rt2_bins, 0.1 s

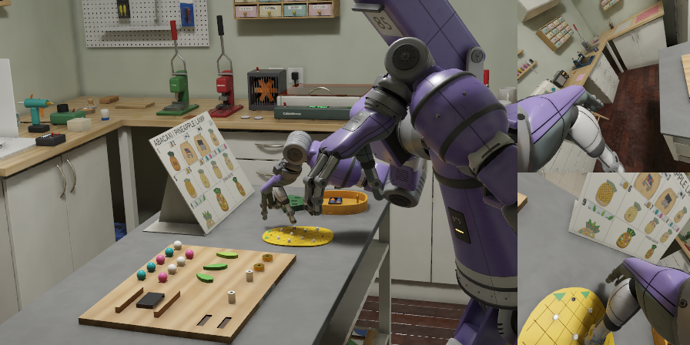R 185 -615 901, -11 9 -99, 36 -92 -13, 67, tips 16 -9 124, 15 103 125, 6 43 74, -10 41 65. L 427 234 1220, 0 0 -100, -100 0 0, 96, tips 15 12 123, 21 -106 124, 4 -106 125, -13 -107 122. Base. Camera 954 1235 1569, -35 -90 -26, -93 37 -4

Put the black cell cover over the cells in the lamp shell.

0 128 128 128 128 128 128 65 128 128 128 128 128 128 128 128 128 128 128 128 128 128 128 128 128 128 0 128 128 128 128 128 128 128 128 128 128 128 128 128 128 128
